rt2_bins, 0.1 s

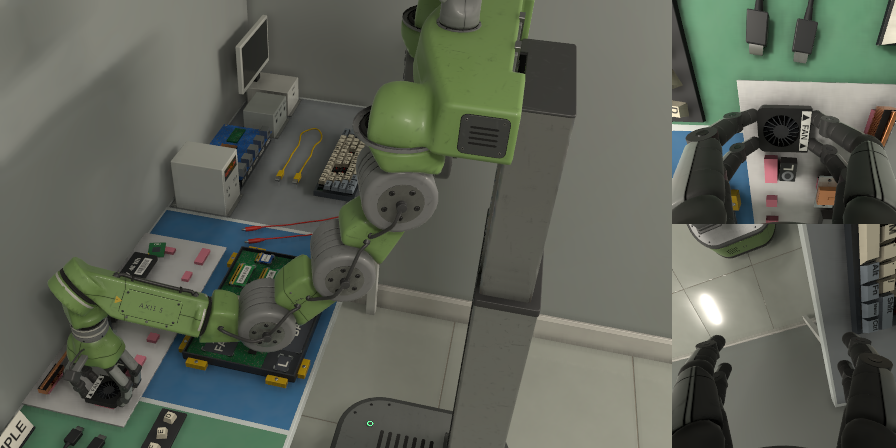R 139 -613 81, 0 0 -100, 96 -27 0, 126, tips 18 -74 147, 18 74 147, -18 74 147, -18 -74 147. L 553 353 27, -1 0 -100, 100 0 -1, 55, tips 18 35 147, 18 -36 147, -18 -36 147, -18 36 147. Base. Camera -48 1121 1109, 18 -77 -62, -97 -25 2

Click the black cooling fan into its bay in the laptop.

0 128 128 128 128 128 128 0 128 128 128 128 128 128 128 128 128 128 128 128 128 128 134 128 128 128 174 128 128 128 128 128 128 128 128 128 128 128 128 128 128 128
